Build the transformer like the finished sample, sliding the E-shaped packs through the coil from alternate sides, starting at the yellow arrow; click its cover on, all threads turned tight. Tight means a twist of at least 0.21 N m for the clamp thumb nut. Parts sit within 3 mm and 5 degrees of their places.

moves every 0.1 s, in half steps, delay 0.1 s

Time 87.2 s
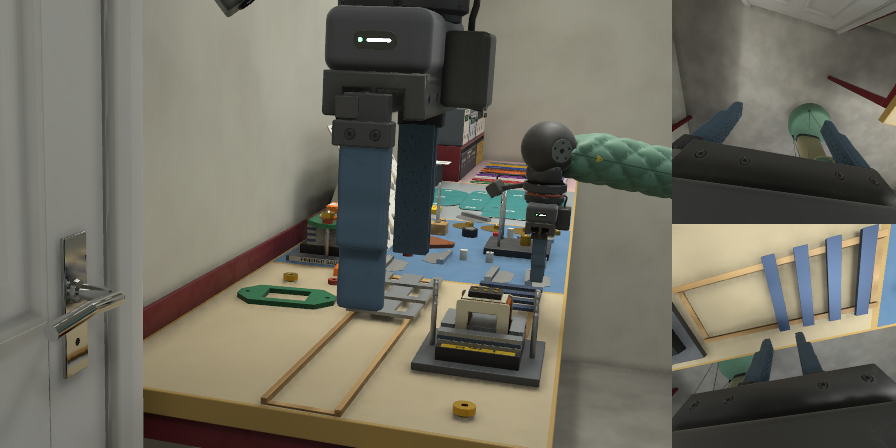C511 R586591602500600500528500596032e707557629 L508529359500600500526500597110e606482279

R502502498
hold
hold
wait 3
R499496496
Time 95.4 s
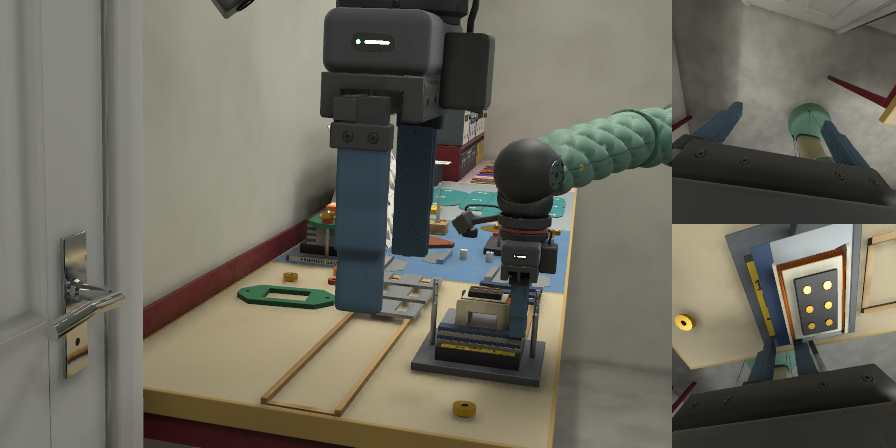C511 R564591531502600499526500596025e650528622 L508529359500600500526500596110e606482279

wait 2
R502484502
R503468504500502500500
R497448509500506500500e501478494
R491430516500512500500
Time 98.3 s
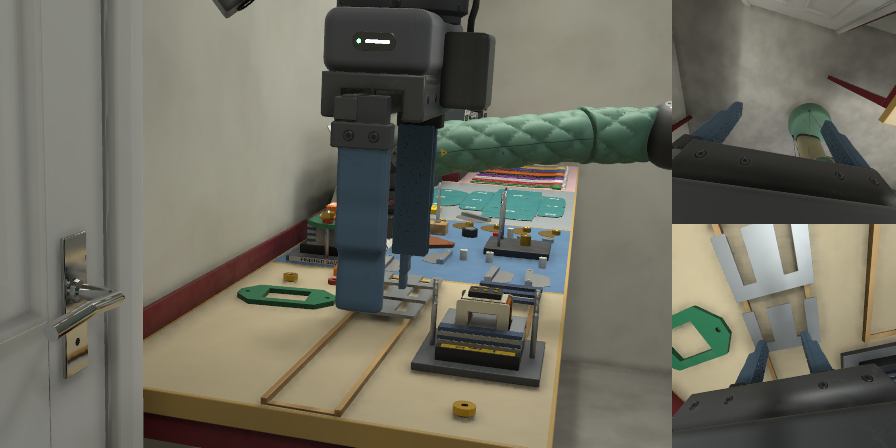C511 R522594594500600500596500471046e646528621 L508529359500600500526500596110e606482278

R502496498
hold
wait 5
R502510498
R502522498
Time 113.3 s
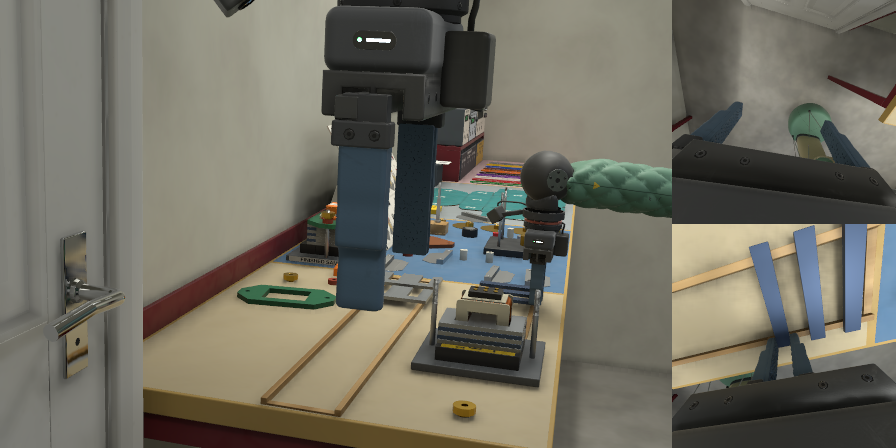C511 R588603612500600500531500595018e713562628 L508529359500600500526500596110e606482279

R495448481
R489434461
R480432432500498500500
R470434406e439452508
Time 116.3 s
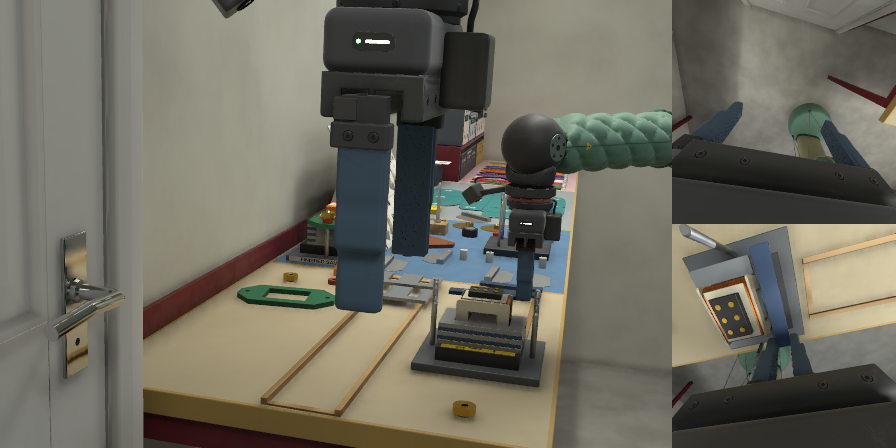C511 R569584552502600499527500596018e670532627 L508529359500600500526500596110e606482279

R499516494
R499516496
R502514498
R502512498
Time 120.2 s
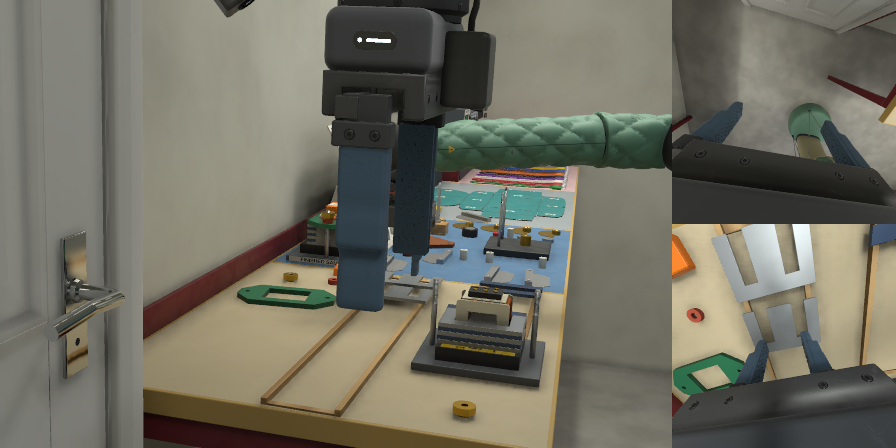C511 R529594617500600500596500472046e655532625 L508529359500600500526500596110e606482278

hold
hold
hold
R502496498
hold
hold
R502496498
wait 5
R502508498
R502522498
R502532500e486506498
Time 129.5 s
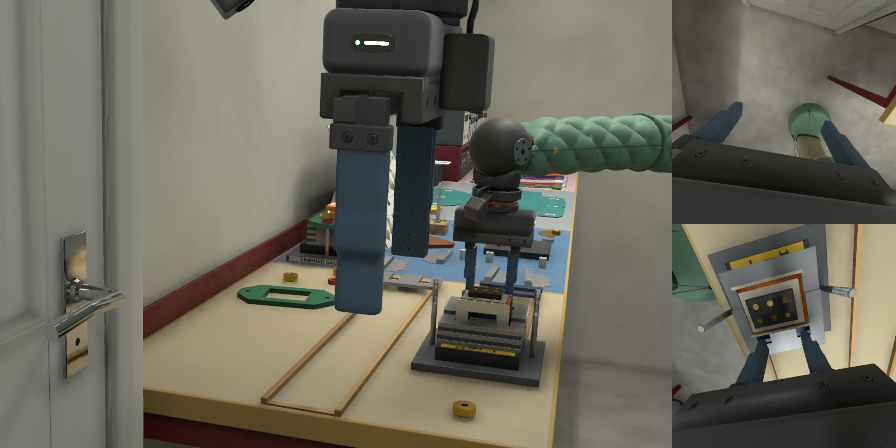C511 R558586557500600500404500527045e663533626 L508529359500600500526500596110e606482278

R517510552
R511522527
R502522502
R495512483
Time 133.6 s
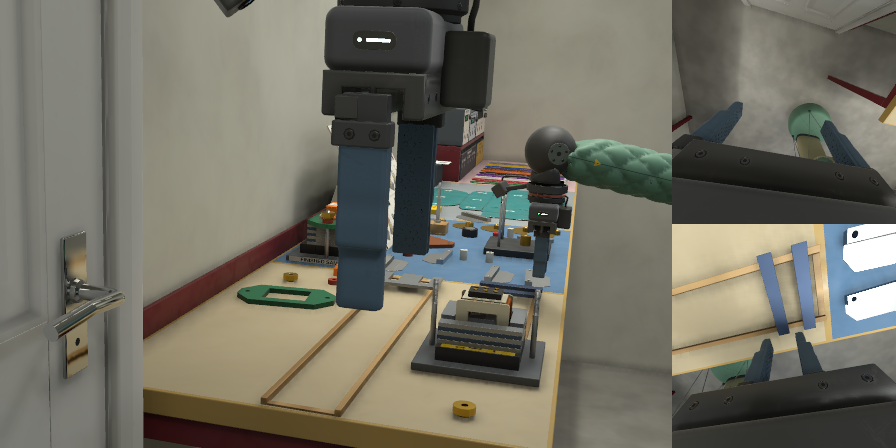C511 R592593623500600500529501596032e716562627 L508529359500600500526500596110e606482279

hold
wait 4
R500508498
R500522498
R502532498
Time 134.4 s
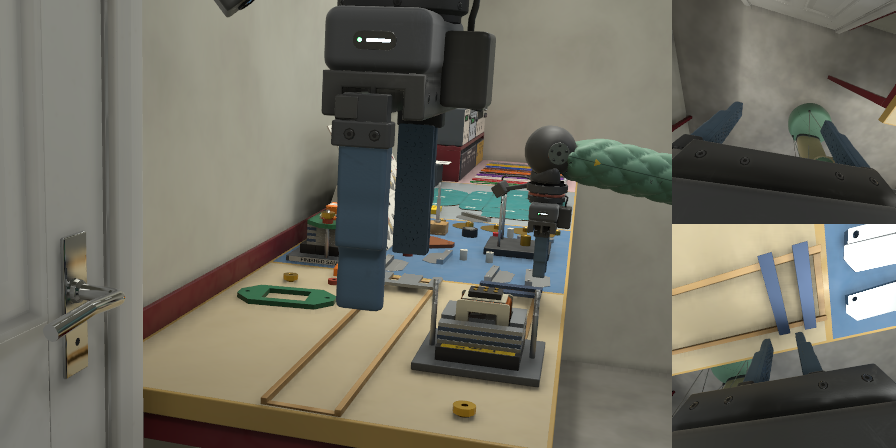C511 R591594623500600500529501596032e716562627 L508529359500600500526500596110e606482279

R502534498
R502530498502498500500
R502522498
hold
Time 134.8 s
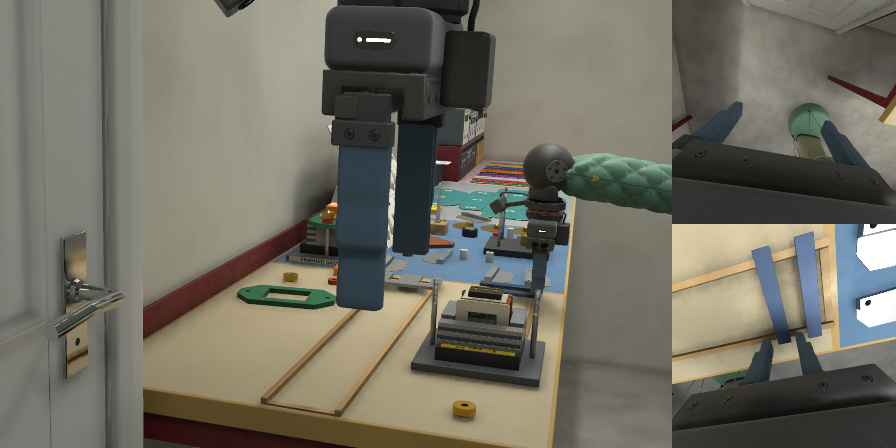C511 R591601623500600500529500596032e717563627 L508529359500600500526500596110e606482279

R502500498
R502496498500502500467
hold
hold
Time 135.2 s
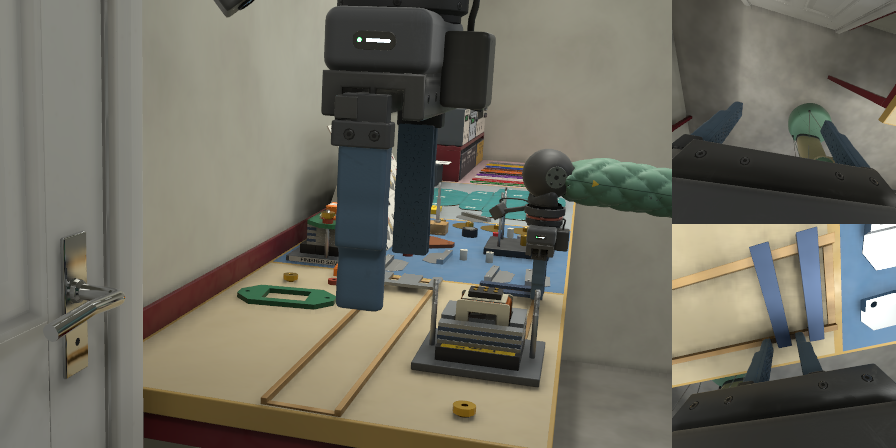C511 R591603623500600500529500596032e717563627 L508529359500600500526500596110e606482279

hold
hold
hold
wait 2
R500484498
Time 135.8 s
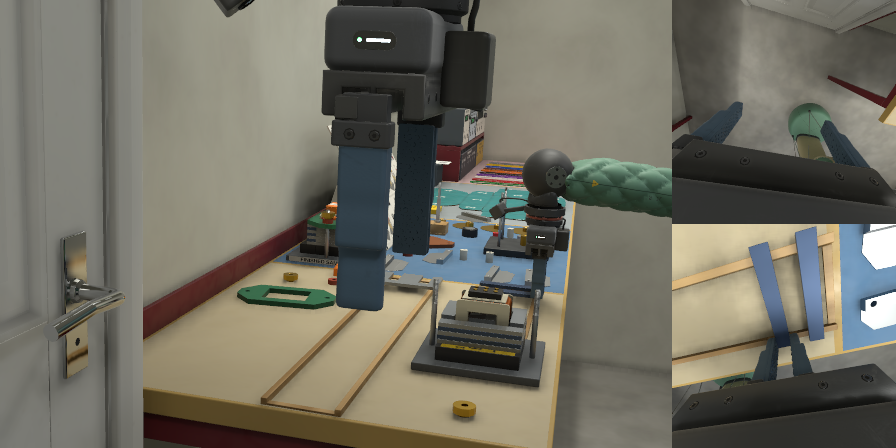C511 R591603623500600500529500596018e717563627 L508529359500600500526500596110e606482279

R499468496
R497446484
R493430469
R482424440
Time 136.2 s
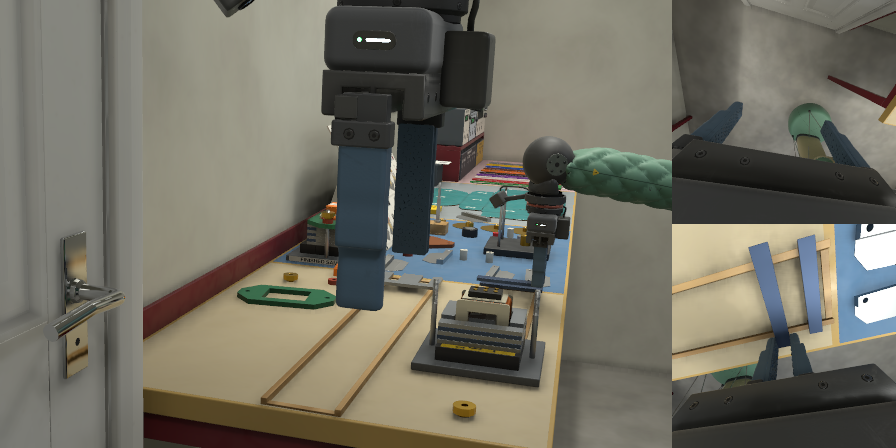C511 R591596621500600500529500596018e716562627 L508529359500600500526500597110e606482279

R473428415500498500500
R468436396
R467446390
R464452384e428450508
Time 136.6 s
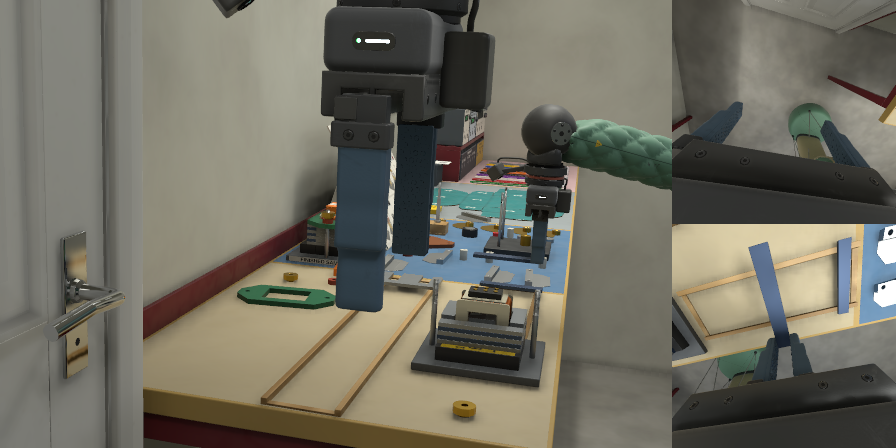C511 R585582603500600500528499596018e707557629 L508529359500600500526500597110e606482279

R466460384e422448505
R463462380498498498500
R463470380
R463476379
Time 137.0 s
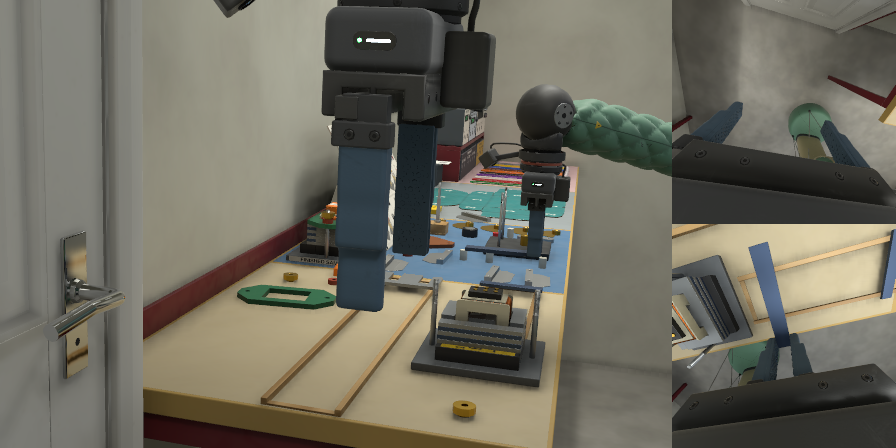C511 R578574578501600500527500596018e691547630 L508529359500600500526500596110e606482279

R463480377e399440489
R463486379
R463492379500500500500
R464508384e390456476
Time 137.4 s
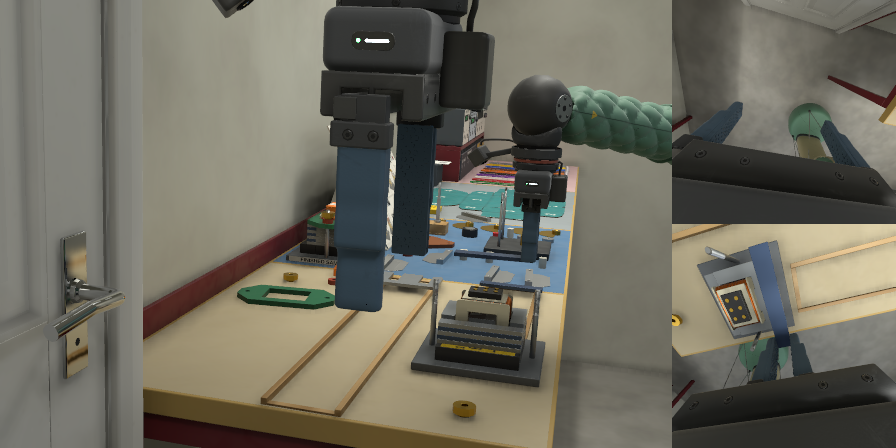C511 R571571555502600500527500596018e671535628 L508529359500600500526500596110e606482279

R468520394e400462474
R476532421498498500500e421480479
R485542446
R493542473498500500500
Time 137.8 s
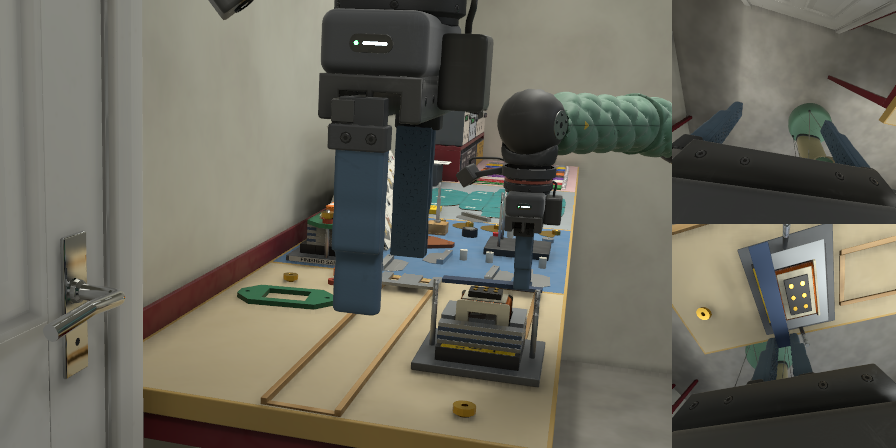C511 R564576532502600500526499596018e652527623 L508529359500600500526500596110e606482279

R501532492
R502516502
R502504502
hold
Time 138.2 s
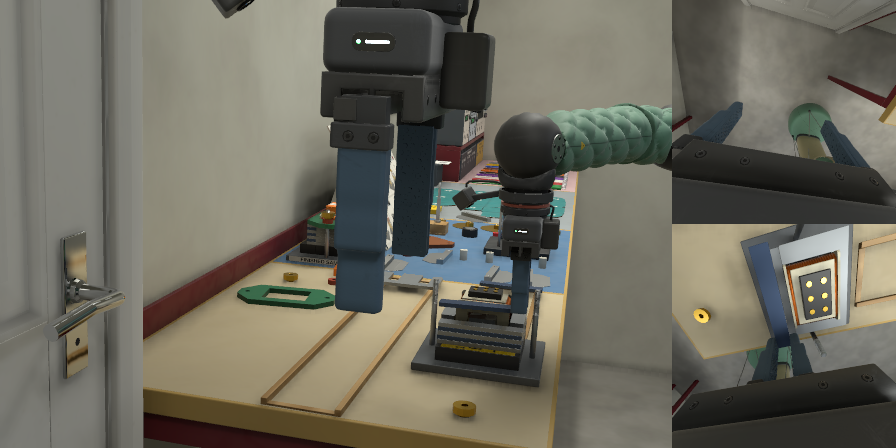C511 R563583529503600499527500596018e648529622 L508529359500600500526500596110e606482278

hold
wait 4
R505498503
hold
R503498504
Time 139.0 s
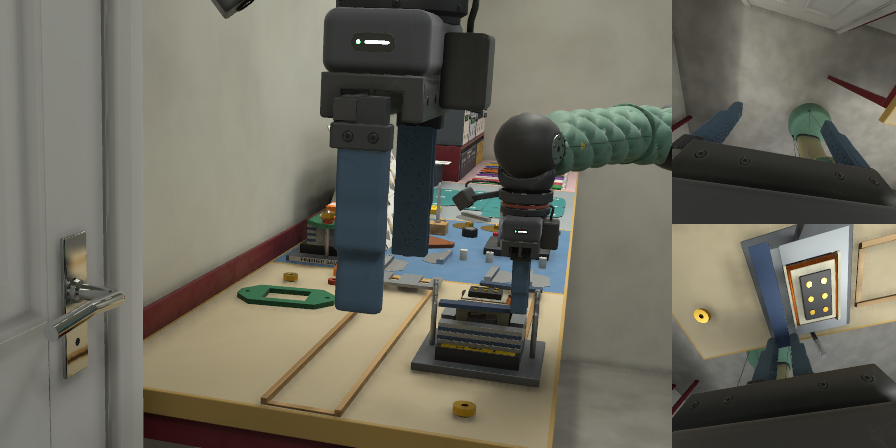C511 R563583530502600499527500596018e648529622 L508529359500600500526500596110e606482279

hold
hold
hold
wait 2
R505510503
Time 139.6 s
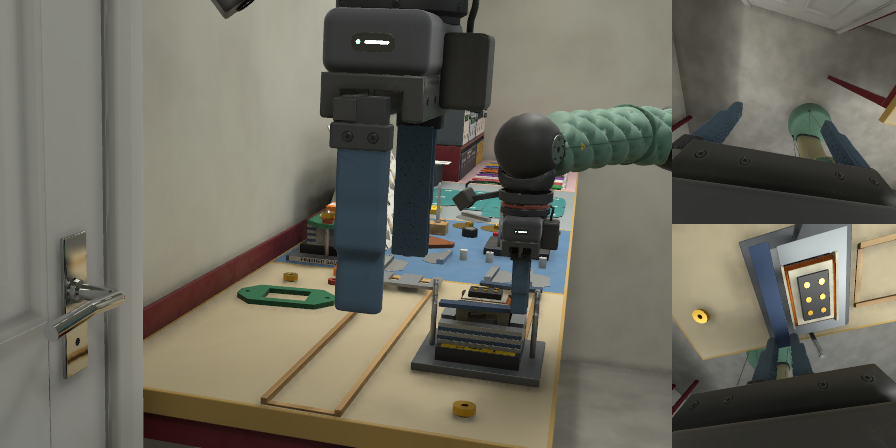C511 R563583530503600499527500596018e648530622 L508529359500600500526500596110e606482279

R505522505
R503524506
R503518504
R505508503
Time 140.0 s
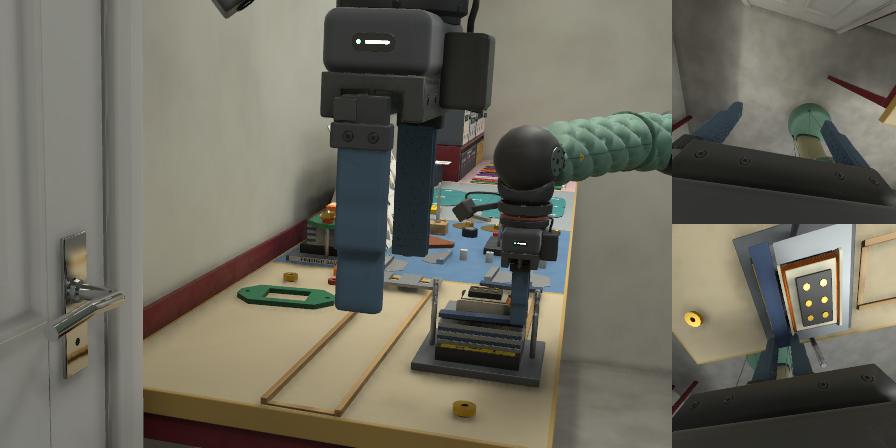C511 R564587531502600499527500596018e649532623 L508529359500600500526500596110e606482279

R505502505
hold
R502498502500500502510
R502496500500500502507
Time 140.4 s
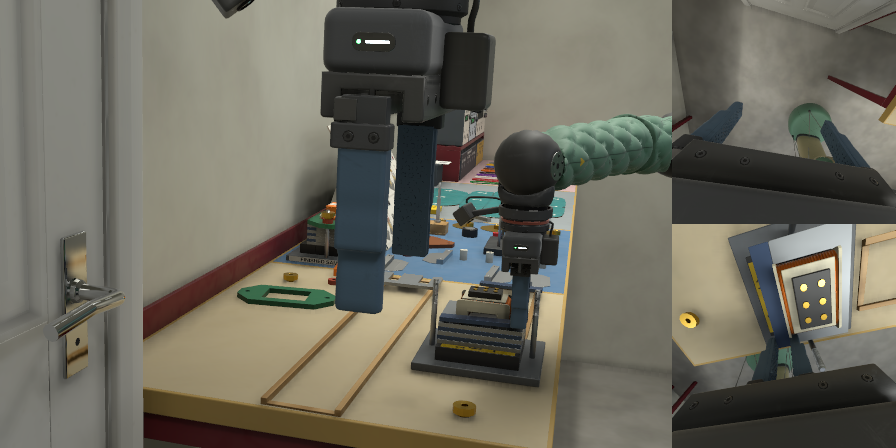C511 R564588531502600499527500596018e650533623 L508529359500600500526500596110e606482278

R502496500500500500500
hold
hold
hold
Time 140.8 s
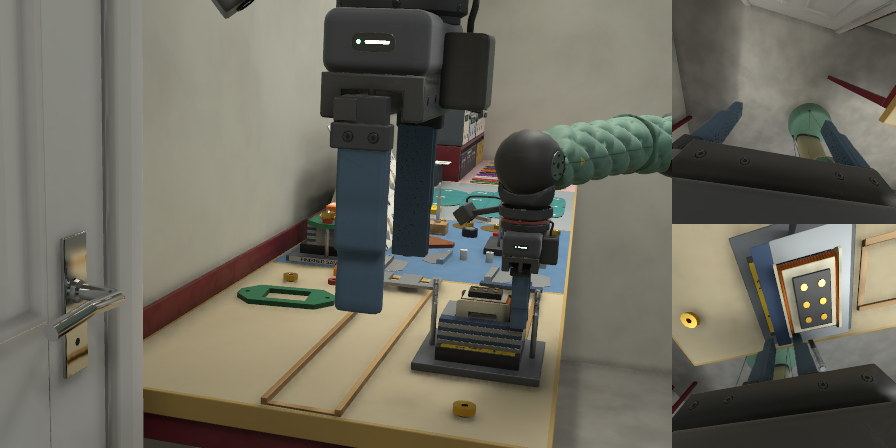C511 R564588531502600499527500596025e649533623 L508529359500600500526500596110e606482279

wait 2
R500486502
R501470504e500488498
R499452516500506500500e508480497
R494440534500514500500
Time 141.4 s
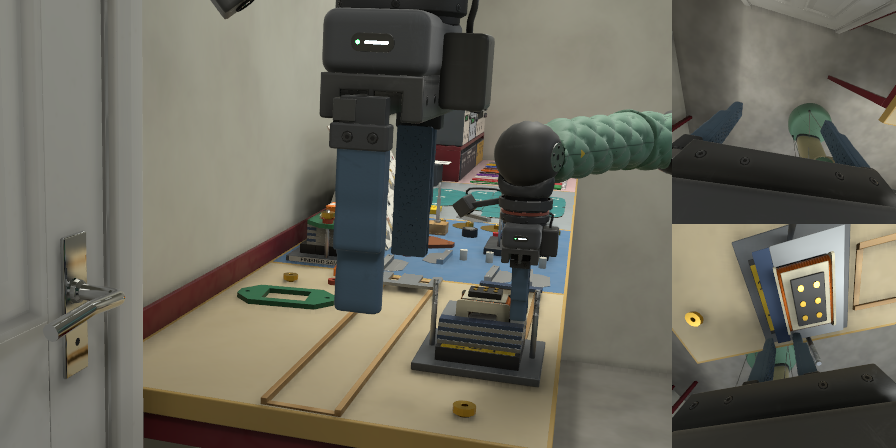C511 R564584532502600499527500596025e650531623 L508529359500600500526500596110e606482279

R486440563500526502500
R481448591502538500505
R477464612502546500500
R472476620502550500510e536510510
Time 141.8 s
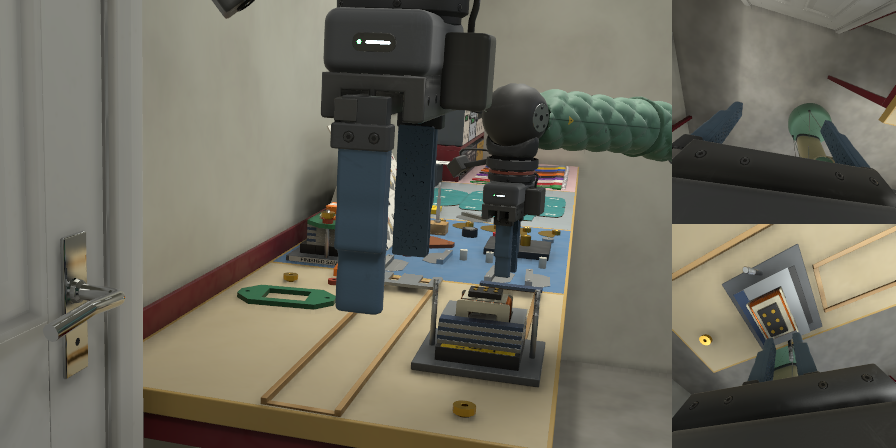C511 R560573547502600500547499588025e657530624 L508529359500600500526500597110e606482279

R473488624502552502500e534510508
R472494622502550502504e523512506
R472502622502552502500e515516506
R472506622502552502500e511514504
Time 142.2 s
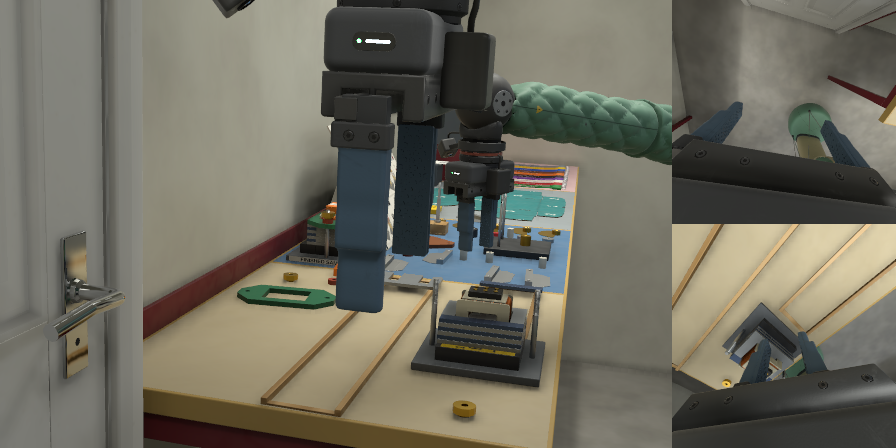C511 R554571570502600499573499568039e665533627 L508529359500600500526500597110e606482279

R472510620502550502500e502510502
R472514620502550500500e494510501
R470518621502550500500e488506500
R472522620502550502500
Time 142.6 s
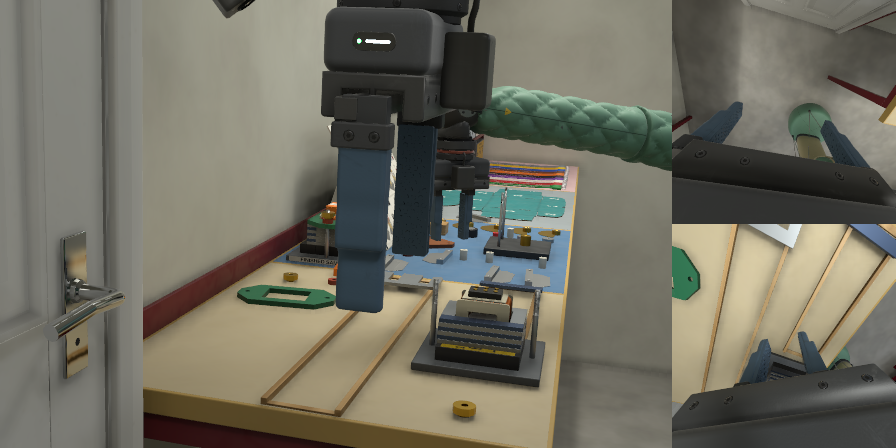C511 R547573596501600499593499536039e668536627 L508529359500600500526500597110e606482279

R472528618502550502500
R473532614502548502507
R474536608502546502500
R476540597502542502500e465502496
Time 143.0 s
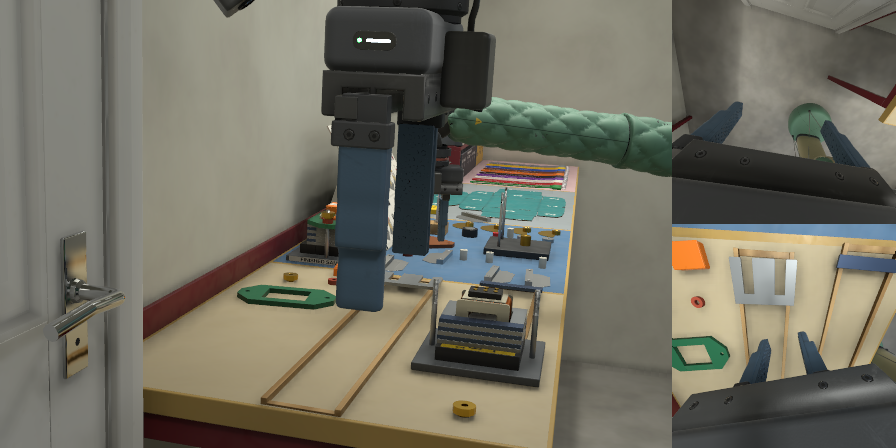C511 R540580624501600499600499496039e666538628 L508529359500600500526500596110e606482279

R480546574502532502500
R488544547504522501500
R494540525
R497530509
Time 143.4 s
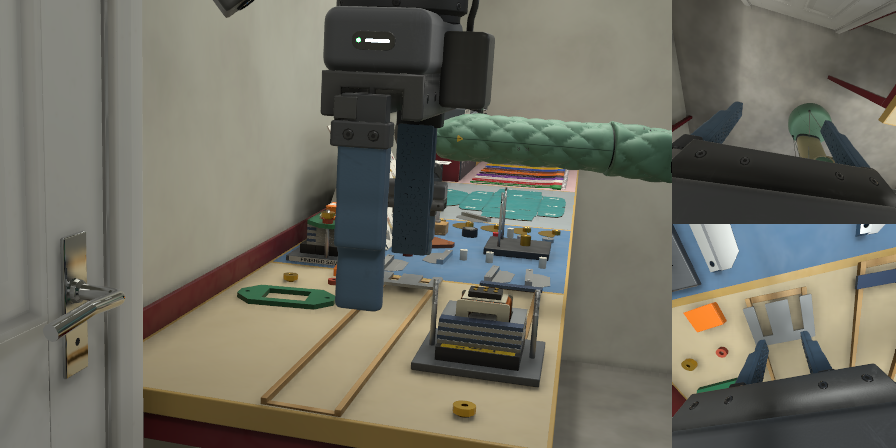C511 R536590639501600500597499474046e662539627 L508529359500600500526500596110e606482279

R500514498500500500500
hold
R502496498
hold
hold
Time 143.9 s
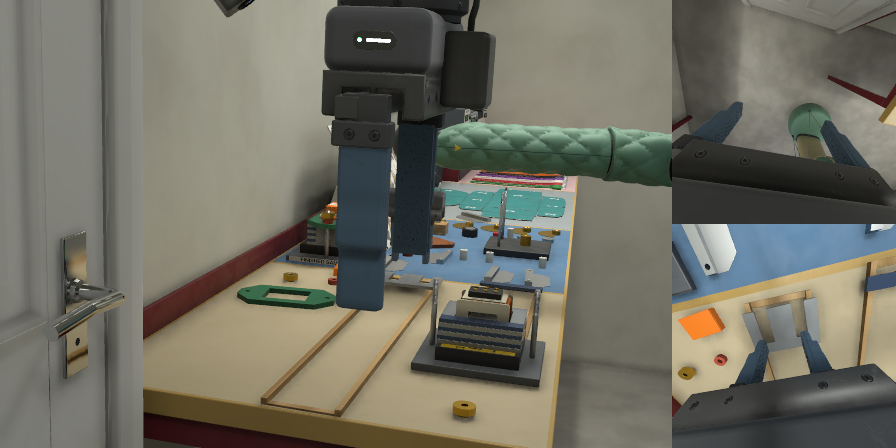C511 R535594639501600500597499474046e662541627 L508529359500600500526500596110e606482279

hold
hold
hold
R501496494
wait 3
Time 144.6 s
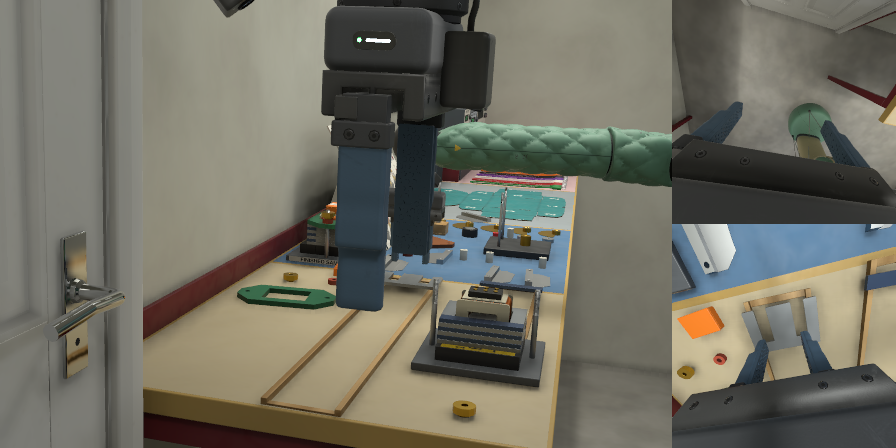C511 R535594639501600500597499474046e662541628 L508529359500600500526500596110e606482279

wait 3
R502506498
R502520498500502502500
R502532498
R500532498
R500528498
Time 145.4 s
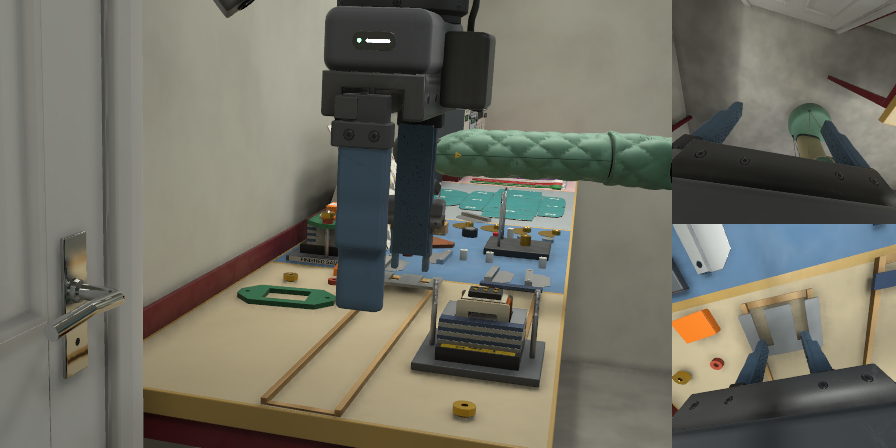C511 R535598639500600500596500473046e662542628 L508529359500600500526500596110e606482279

R502522498
R502510498
hold
hold
